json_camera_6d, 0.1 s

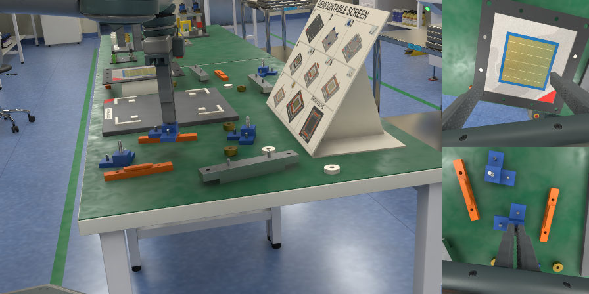R -106 -64 1129, 8 94 33, 5 -34 94, 6. L -291 -325 1755, 7 94 33, 51 25 -82, 128. Base. Camera 385, -7 -94 -33
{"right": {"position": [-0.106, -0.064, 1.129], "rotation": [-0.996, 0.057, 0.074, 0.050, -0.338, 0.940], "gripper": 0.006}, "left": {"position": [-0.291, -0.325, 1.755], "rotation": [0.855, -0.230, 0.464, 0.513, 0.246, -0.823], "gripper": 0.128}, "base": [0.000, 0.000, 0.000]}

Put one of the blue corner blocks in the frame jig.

{"right": {"position": [-0.128, -0.121, 1.157], "rotation": [-0.987, 0.118, -0.110, -0.143, -0.318, 0.937], "gripper": 0.000}, "left": {"position": [-0.291, -0.325, 1.756], "rotation": [0.855, -0.230, 0.464, 0.513, 0.245, -0.823], "gripper": 0.128}, "base": [0.000, 0.000, 0.000]}
